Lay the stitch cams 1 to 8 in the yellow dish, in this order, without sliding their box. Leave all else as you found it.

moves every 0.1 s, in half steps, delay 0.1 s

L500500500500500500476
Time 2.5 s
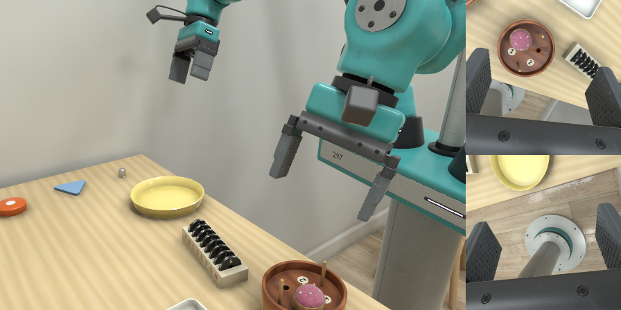C523 R476546464480588458446526580094 L525553349467593484416479551094

L496500500500504500500
L488502503499510502500
L480504507498516504500
L475506509498522504500
L467508510498528506500
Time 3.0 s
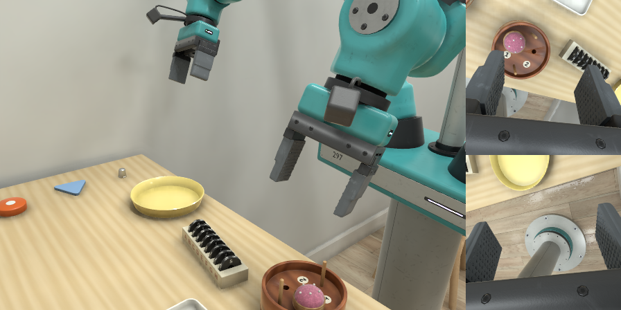C523 R476546464480588458446526580094 L521554350463592487423478561070

L462508512497532507500
L464508513497534507500
L463510515498534506500
L465510516498534506500
L466510518497534507500
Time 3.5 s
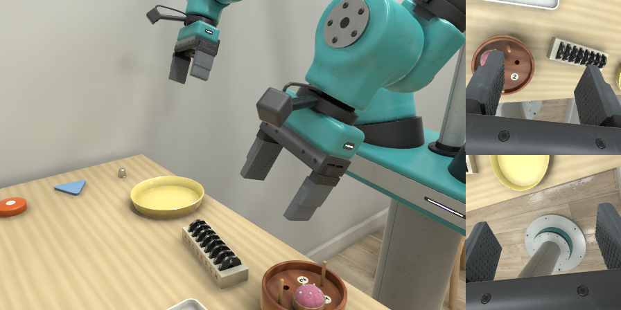C523 R476546464480588458446526580094 L511556354456590497448477582070

L469510517498534510500
L471510518498536510500
L472510519497536507500
L472510521497534507500
L474510521497534507500
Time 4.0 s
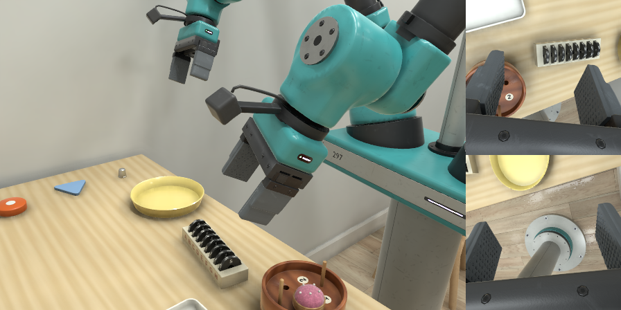C523 R476546464480588458446526580094 L503559359450586510480477595070

L476512520496534509500
L479510519496534509500
L482512523498534510500
L483512523498536510500
L483514523498534510500
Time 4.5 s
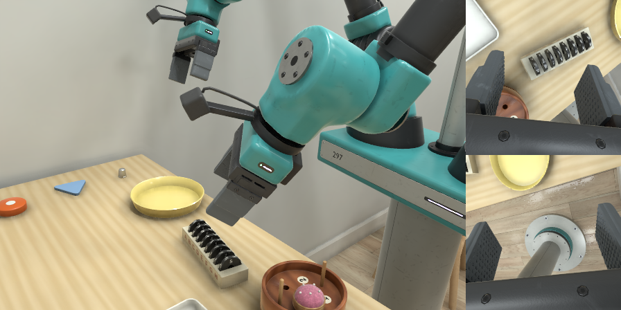C523 R476546464480588458446526580094 L497563365448582524514481597070

L486514522499534508500
L488512523498534510500
L491514522498534510500
L492516525498534510500
L493516521498534510500
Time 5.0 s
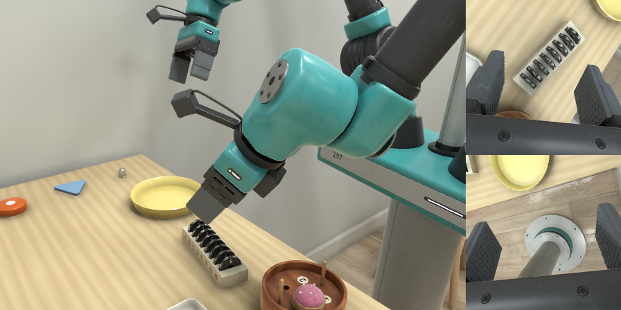C523 R476546464480588458446526580094 L494566371451579537544485589070

L494514524498534510500
L497516523500534511500
L499516523500534511500
L501516522500534511500
L503516523502532512500
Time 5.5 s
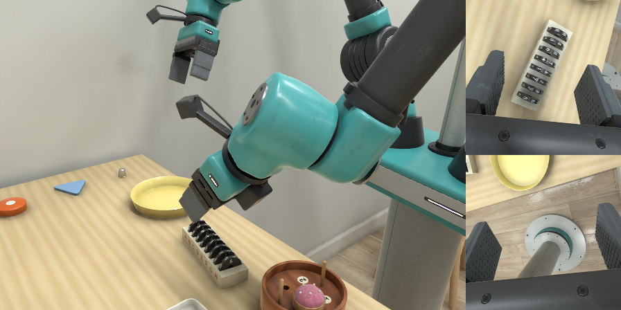C523 R476546464480588458446526580094 L493571379459575552574493567070

L505516519502530512500
L506514516501526509500
L503512512499520506500
L502506510500514504500
L502504505501508503500
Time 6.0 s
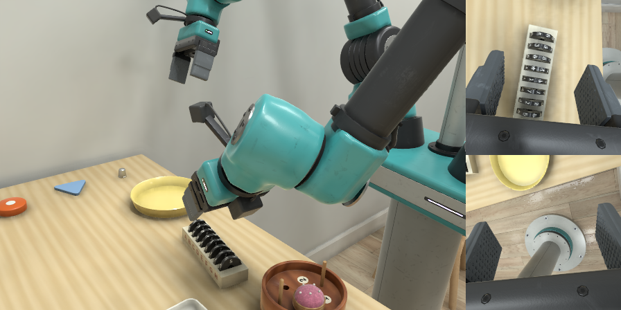C523 R476546464480588458446526580094 L494574383466572561587500549070

hold
hold
L500502500500500500472
L497512501
L496524505
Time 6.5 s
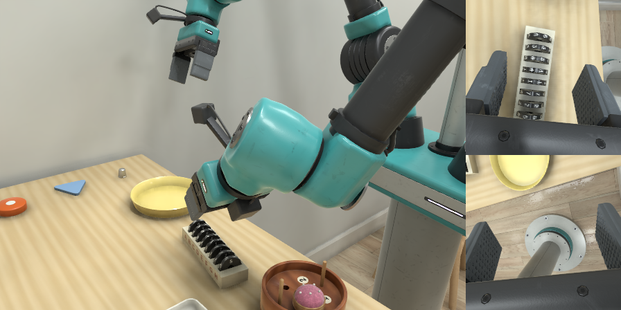C523 R476546464480588458446526580094 L494576383466571562588500548057

L496536505
L496544505
L497542503
L498534499
L500528500
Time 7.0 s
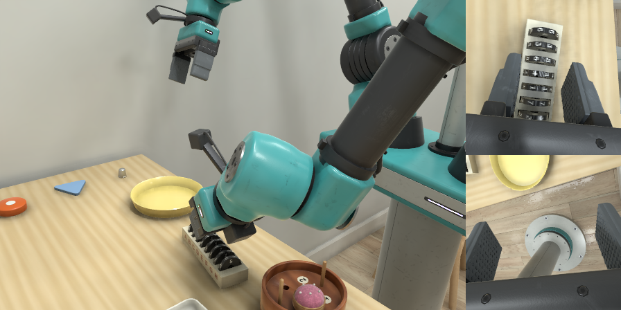C523 R476546464480588458446526580094 L493585384466571562588500548042

L500524500
L500516500
L500508500
hold
hold
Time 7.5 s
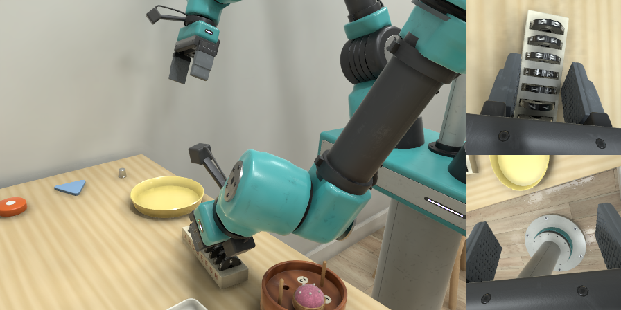C523 R476546464480588458446526580094 L493590384466571562588500548042

L500500500500500500488
hold
hold
hold
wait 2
L500492500
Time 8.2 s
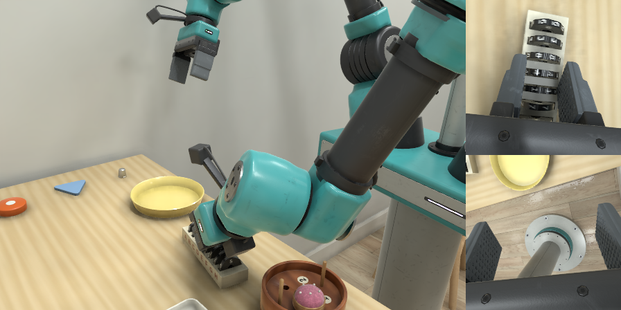C523 R476546464480588458446526580094 L493590384466571562588500548033

L500480500
L497462501
L493450510
L478452536496500498500
L460466563493500497500
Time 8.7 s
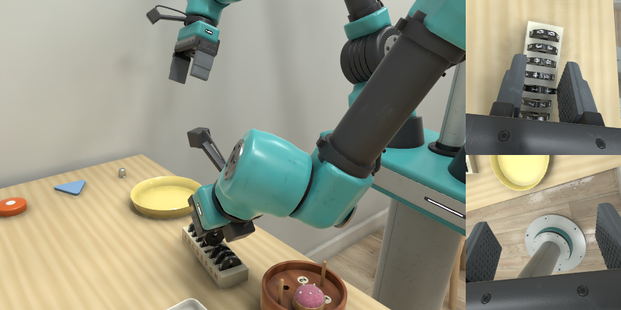C523 R476546464480588458446526580094 L492581386466571561587500549033

L449484578493500497500
L446496586492500494500
L445502588490500493500
L443500587489500495500
L443502587489500495500
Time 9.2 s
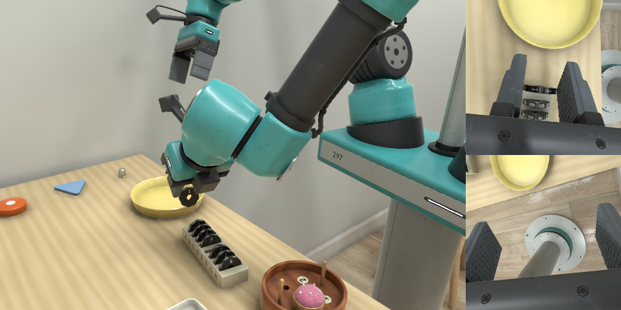C523 R476546464480588458446526580094 L478578408470578555588500548033

L446504586491500496500
L452510577493500497500
L460516563494498498500
L473524543496500498500
L483526523496500498500
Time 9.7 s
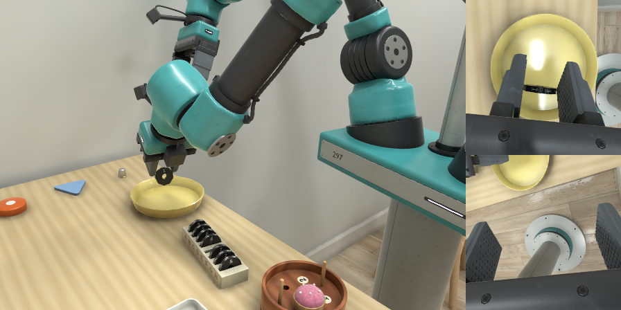C523 R476546464480588458446526580094 L465581429473583548587500549033

L492516509
hold
hold
L497514501
L493528501
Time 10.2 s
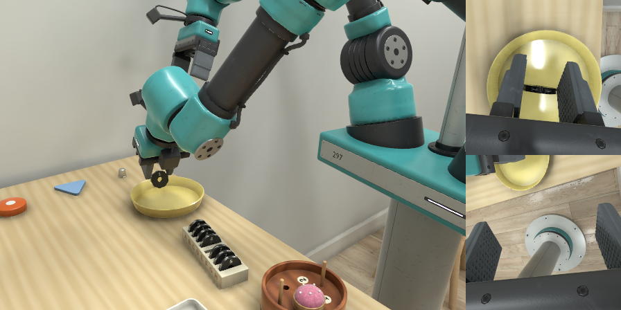C523 R476546464480588458446526580094 L463584431473584547587500549033

L494532504
L496526505
L496518509
L492514514
L491510516
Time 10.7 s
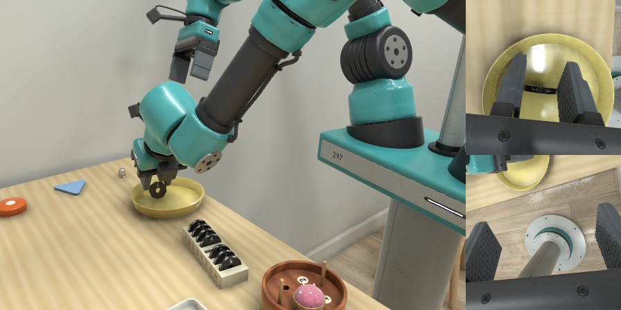C523 R476546464480588458446526580094 L462591433473584547587500549033

L495512513
L496512509
L498510506500500500510
L498506504500500500509
hold
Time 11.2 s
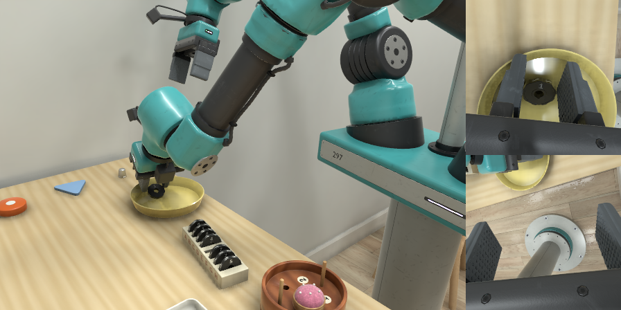C523 R476546464480588458446526580094 L460593436473584547587500549036

hold
L500500500
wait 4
L500484500
L501466498
L507450488502500501500
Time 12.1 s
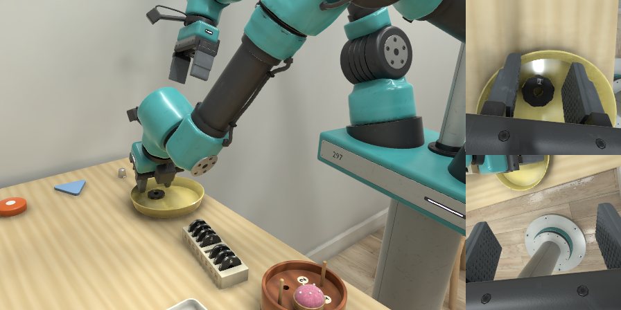C523 R476546464480588458446526580094 L460592436473584547587500549042

L516446472504500502500
L531458448506500502500
L546476428506500502500
L553488416507500503500
L554494414507502503500
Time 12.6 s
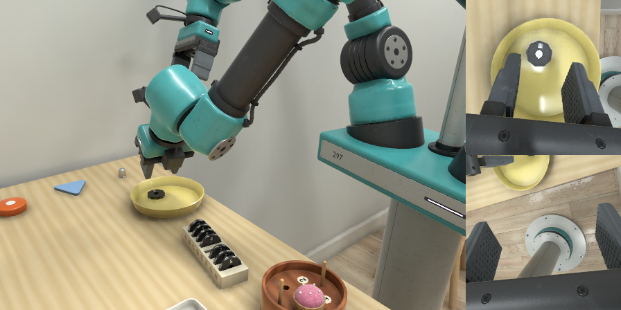C523 R476546464480588458446526580094 L468581423472581551587500549042

L553500416507500503500
L553500416509500504500
L553500416508500506500
L553498416507500505500
L553500416507500503500
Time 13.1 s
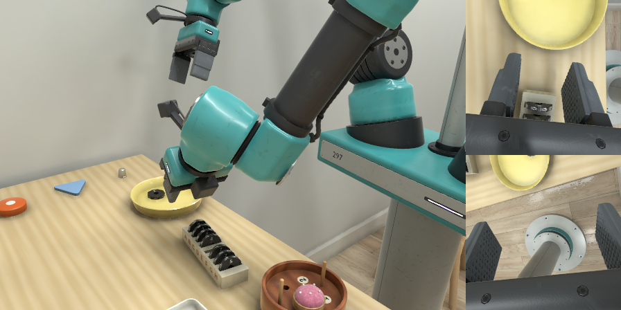C523 R476546464480588458446526580094 L483580399468576557587500549042

L551502417507500503500
L546504428506500502500
L539506440504500502500
L527512457504500502500
L515516474
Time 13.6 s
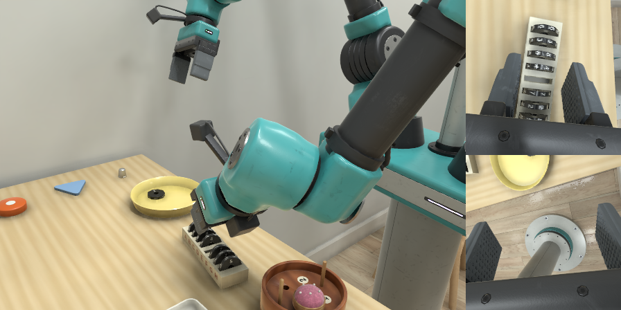C523 R476546464480588458446526580094 L495581380466572561587500549042

L507510488
hold
L500500500
hold
L499502502
L500514500
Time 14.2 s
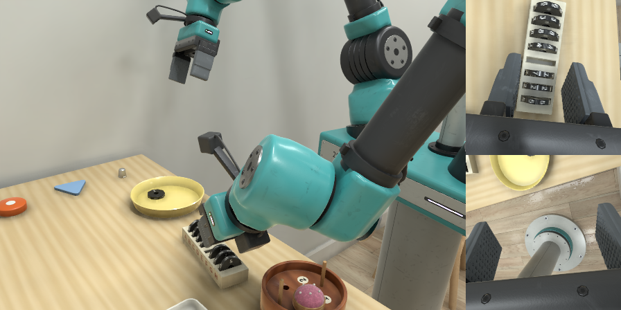C523 R476546464480588458446526580094 L497583377466571561587500549042

L502528501
L502530501
L500524500
L500516500
L500508500
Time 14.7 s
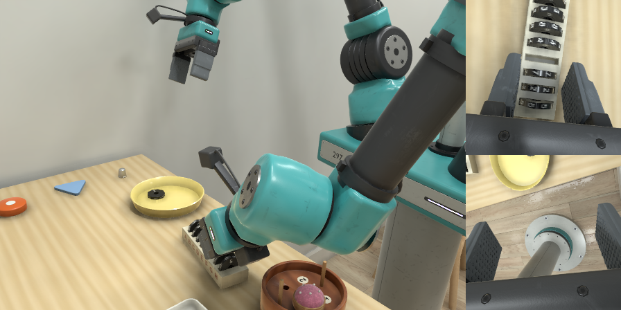C523 R476546464480588458446526580094 L497589377466571561587500549042

L500504500
hold
hold
L500500500500500500488
hold
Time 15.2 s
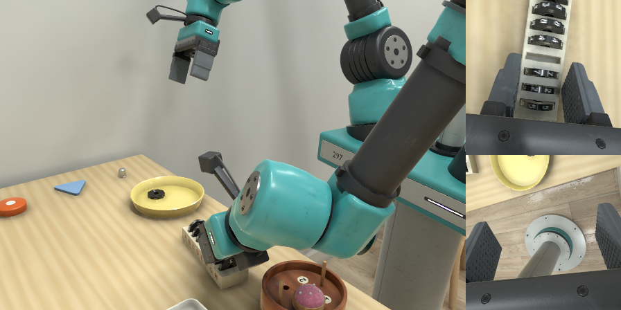C523 R476546464480588458446526580094 L497590377466571561587500549042

hold
hold
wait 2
L500492500
L500480500
L499464502
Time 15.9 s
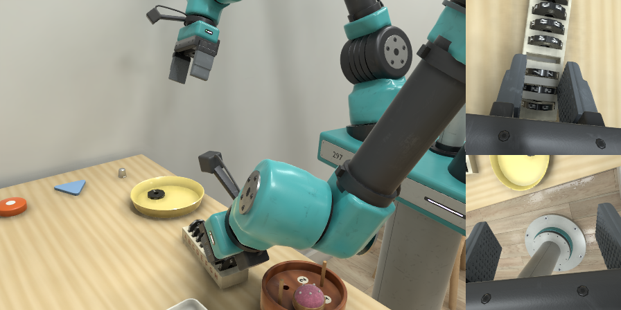C523 R476546464480588458446526580094 L497589377466571561587500549033

L494452508
L483454534496500498500
L474464561495500496500
L466480579493500495500
L462494584493500497500
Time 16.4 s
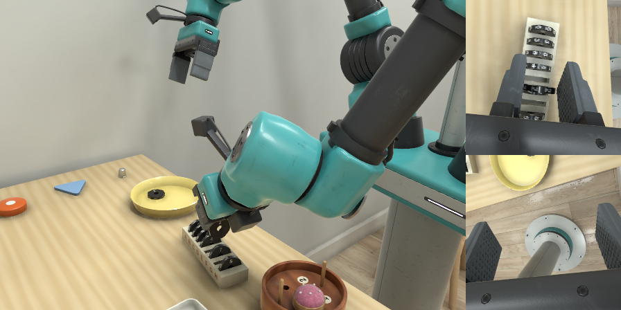C523 R476546464480588458446526580094 L493578386467573559587500549033

L460500589493500497500
L460502588491500496500
L460500588492500494500
L462502588492500494500
L460502588491500496500
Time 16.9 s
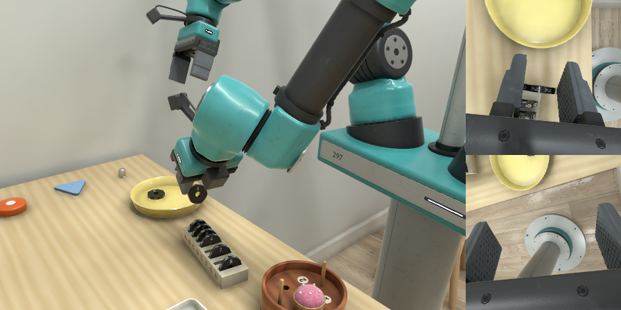C523 R476546464480588458446526580094 L482578411471579553587499549033

L460504588491500496500
L467510577493500497500
L471518562496500498500
L480524542498500499500
L490524524498500499500
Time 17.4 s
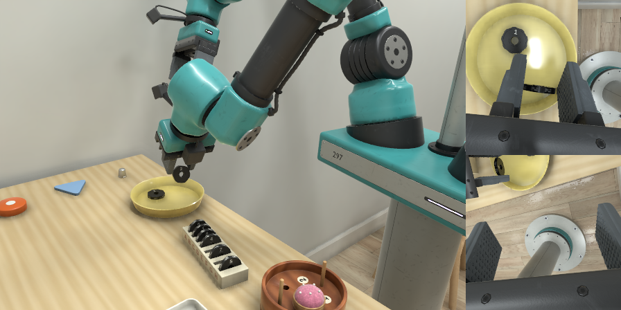C523 R476546464480588458446526580094 L473581432473584548587500549033

L495514511
hold
hold
hold
L500514500
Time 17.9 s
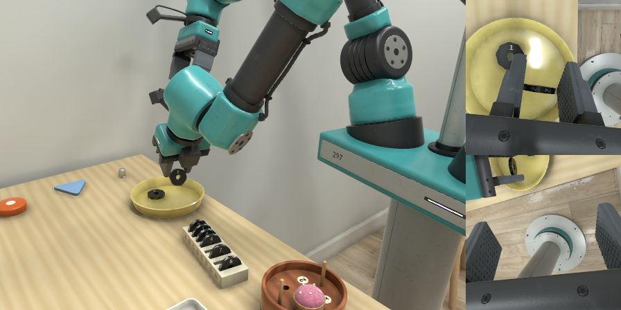C523 R476546464480588458446526580094 L472584434474584547587500549033

L499528502
L498532504
L498526506
L496518509
L495512513
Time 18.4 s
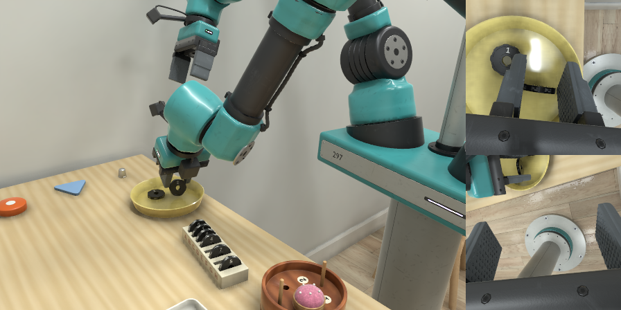C523 R476546464480588458446526580094 L471591435474584548587500549033

L492510514
L492512514
L494512508
L498510506500500500510
L498506504500500500509
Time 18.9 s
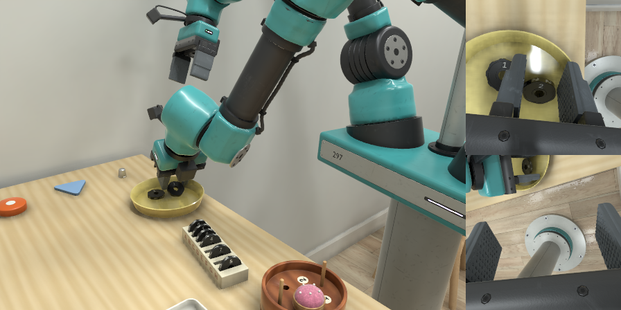C523 R476546464480588458446526580094 L470593438473584547587500549034

hold
hold
hold
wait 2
L500484500
L501466498
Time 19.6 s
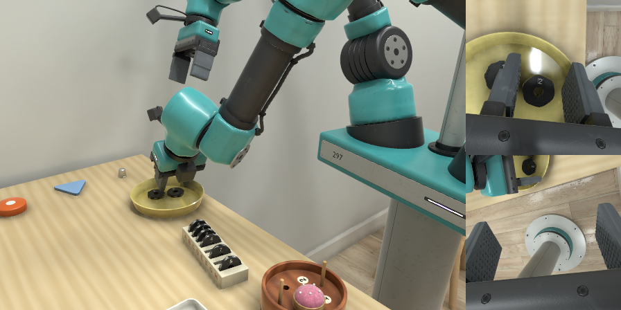C523 R476546464480588458446526580094 L470593439474584547587500549042

L505450487502500501500
L511446470506500502500
L522458442507500503500
L533476418509500504500
L537488409512500507500
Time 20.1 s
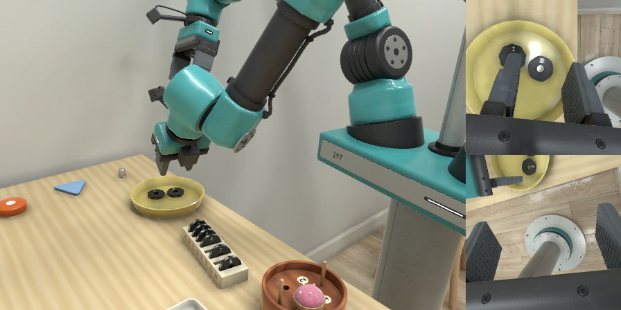C523 R476546464480588458446526580094 L473582431472582550587500549042

L537496409512500507500
L537500407513500505500
L537500407511500505500
L534504421508500506500
L526506435507500505500
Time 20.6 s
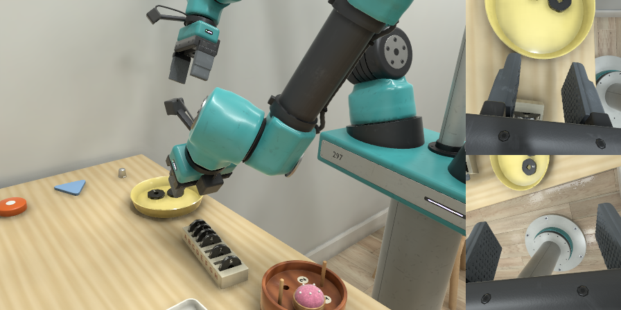C523 R476546464480588458446526580094 L483580406467574559587500549042

L520512454
L513516471502500501500
L505512487
hold
hold
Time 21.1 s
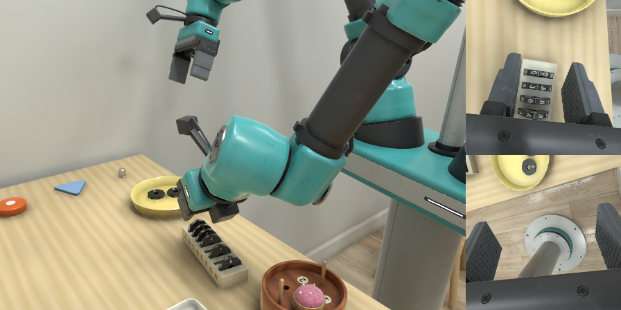C523 R476546464480588458446526580094 L488583394465571561587500549042

hold
L500514500
L500528500
L499530502
L500524500
L500516500
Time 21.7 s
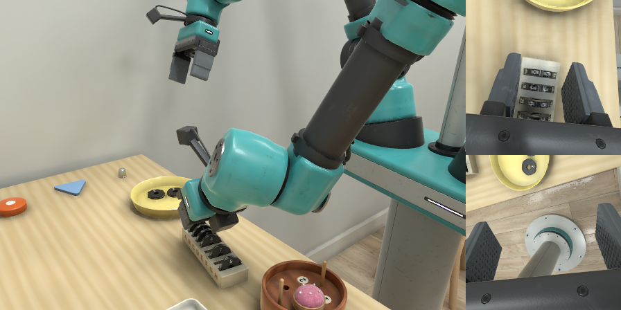C523 R476546464480588458446526580094 L487588394465571562587500549042

L500508500
hold
hold
L498500499500500500488
hold
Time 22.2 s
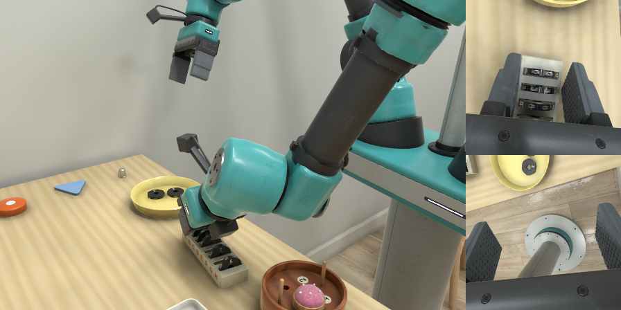C523 R476546464480588458446526580094 L487590394465571561587500549042

L500502500
hold
hold
hold
L500494500
L500482500
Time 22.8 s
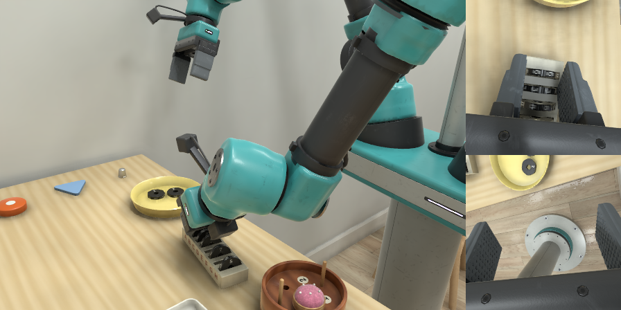C523 R476546464480588458446526580094 L487590394465571561587500549033

L500466500
L496456505
L479454524497500497500
L462460543493500495500
L452478558490502493500
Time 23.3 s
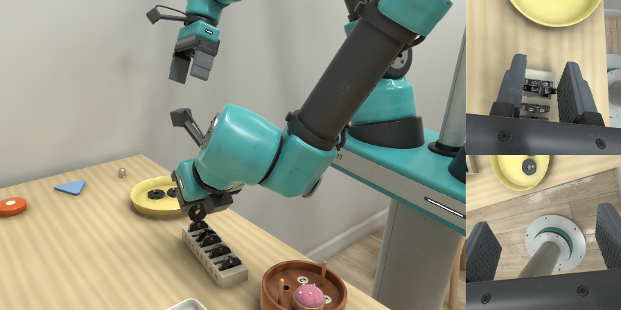C523 R476546464480588458446526580094 L483579399467573560587500549033

L445494563488502493500
L441502566487500495500
L444506565487500495500
L452512558489500495500
L458518547491500496500
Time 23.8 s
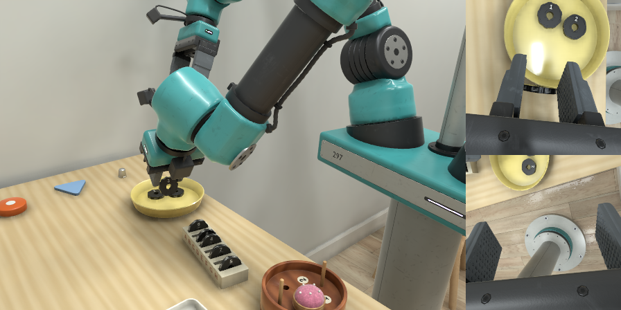C523 R476546464480588458446526580094 L468579417472582550588500548033

L471522531495500496500
L484524517497500497500
L495516507
hold
L500500500
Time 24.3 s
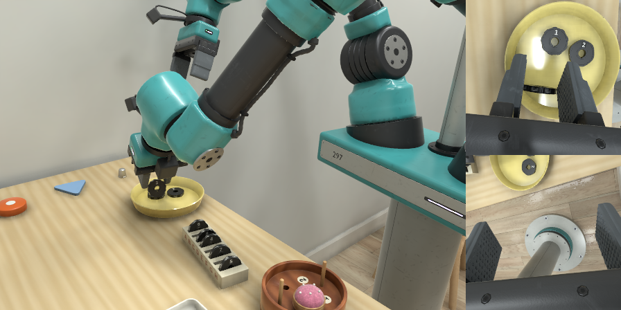C523 R476546464480588458446526580094 L464584422474584548588499548033

hold
L500502500
L500514500
L500526500
L499528502
L498526506
L495520511
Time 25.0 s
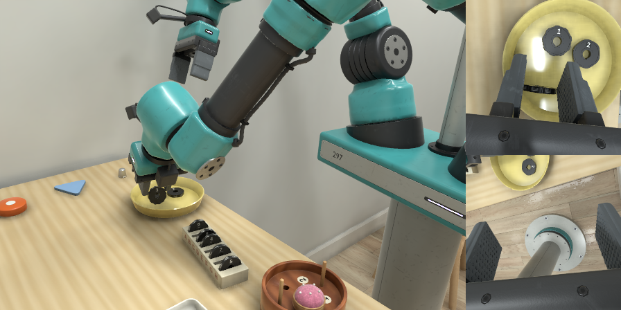C523 R476546464480588458446526580094 L464589422474584548588499548033

L492512514
L492510514
L493512512
L494512508
L498510506499500502509
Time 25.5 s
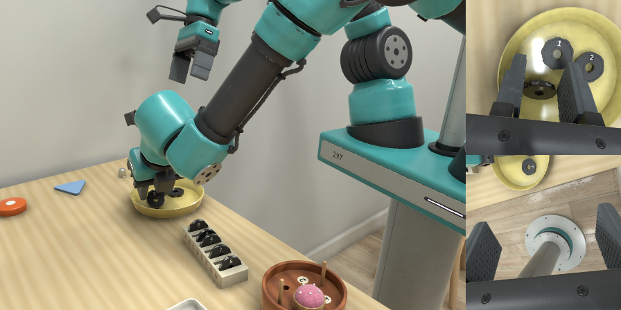C523 R476546464480588458446526580094 L462592425474584548588499548033

L498506504
hold
hold
hold
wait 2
L500484500
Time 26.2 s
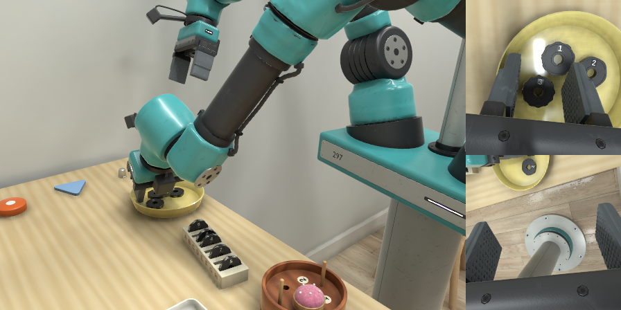C523 R476546464480588458446526580094 L462593426473584548588500548042

L501466498
L510450487502500501500
L521446472504500502500
L537456448507500503500
L553476431511500505500
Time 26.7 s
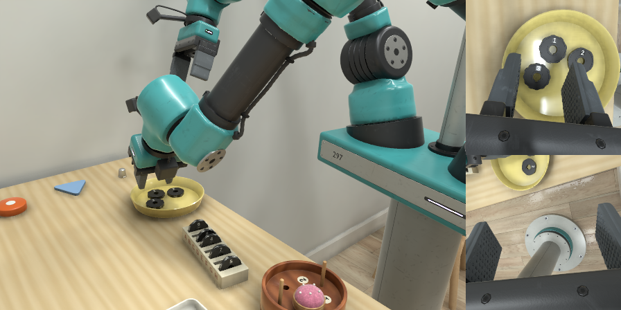C523 R476546464480588458446526580094 L464584423473583549588500548042

L562490420513500505500
L562496420511500505500
L562498420510500507500
L562500422510500507500
L556504430509500504500
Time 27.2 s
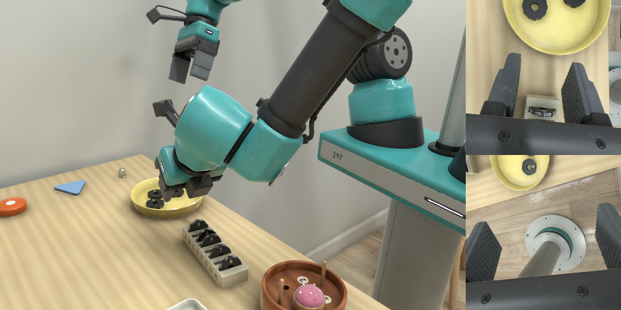C523 R476546464480588458446526580094 L482580400468575558587500548042

L544508443507500503500
L530512461
L520514474502500501500
L510510487
L503504497
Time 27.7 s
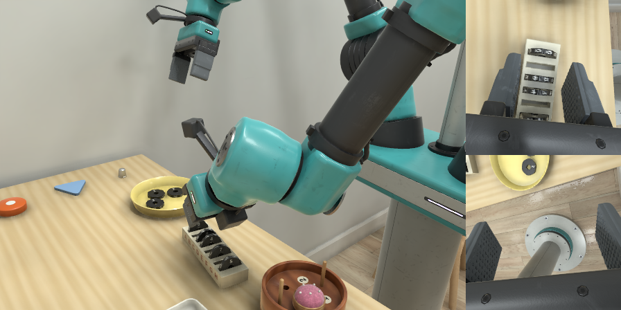C523 R476546464480588458446526580094 L491583387466571562587500549042

hold
hold
L500514500
L502528501
L502530501
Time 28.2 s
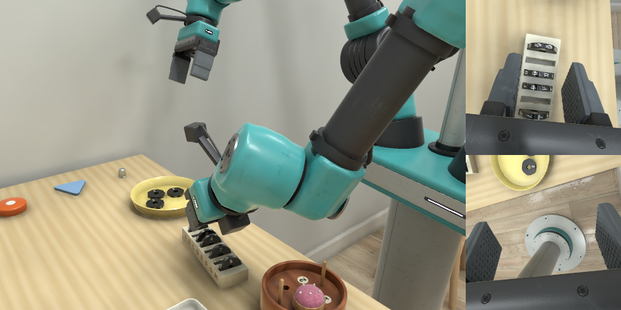C523 R476546464480588458446526580094 L491585387466571562587500549042

L500526500
L500518500
L500508500
hold
hold
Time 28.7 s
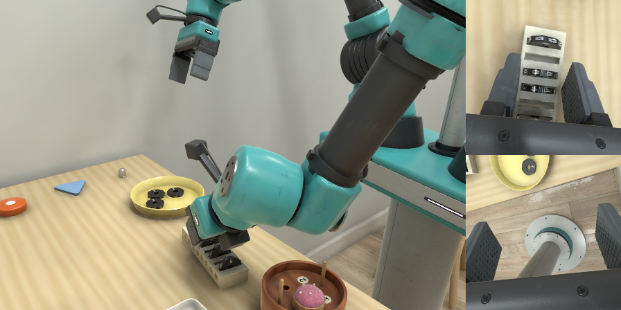C523 R476546464480588458446526580094 L491590387466571562587500549042

L500500500500500500488
L500502500
hold
hold
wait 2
L500492500
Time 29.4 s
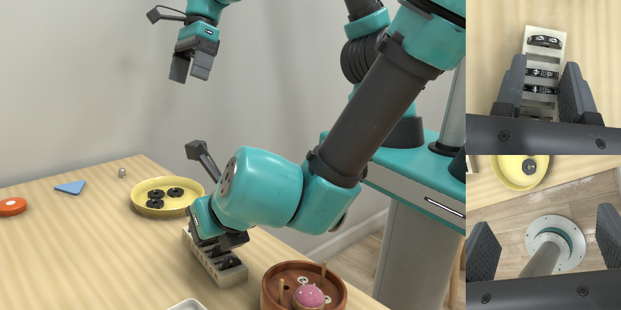C523 R476546464480588458446526580094 L491590387466571562587500549033

L500480500
L499464502
L496452509498500499500
L487454536494500498500
L478464562493500495500
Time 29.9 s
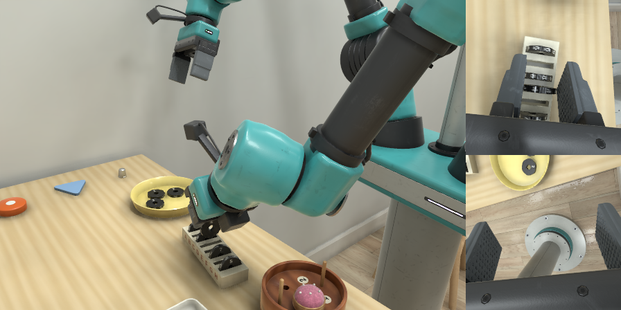C523 R476546464480588458446526580094 L490580391466572560587500549033

L473480580490500493500
L469494587487500495500
L467502592488500493500
L468506591488500493500
L473510578489500495500
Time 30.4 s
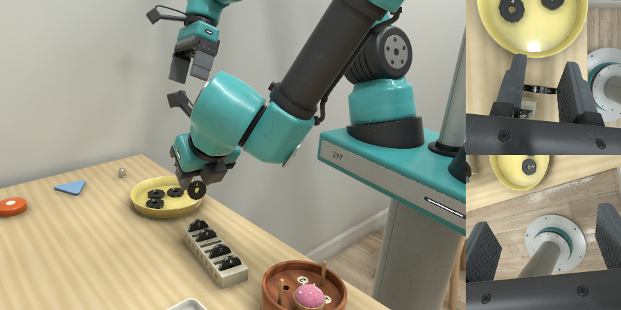C523 R476546464480588458446526580094 L483578413471580553587499549033

L478518567491500496500
L484522543494500498500
L492526525496500498500
L496516509
hold
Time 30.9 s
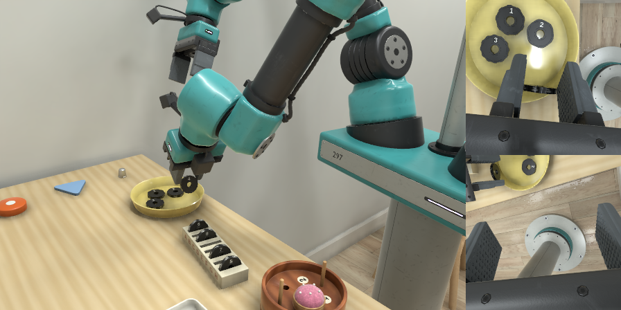C523 R476546464480588458446526580094 L478584426473584547587500549033

hold
L500500500
L500502500
L499514502
L498526504
L498530504
